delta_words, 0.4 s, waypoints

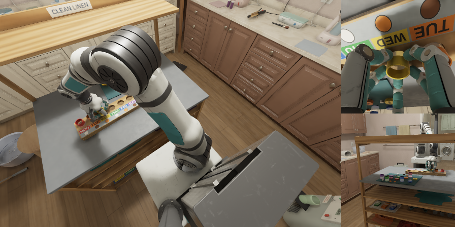R -405 621 400, -6 98 20, -84 -15 52, 38, tips 0 -28 146, 26 -8 146, 15 21 147, -16 22 147, -25 -9 146. Base. Camera 676, 0 85 52, 100 0 0

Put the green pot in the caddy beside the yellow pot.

R up 14 open 16t500494500i506498500m505507500r495506500l492498500
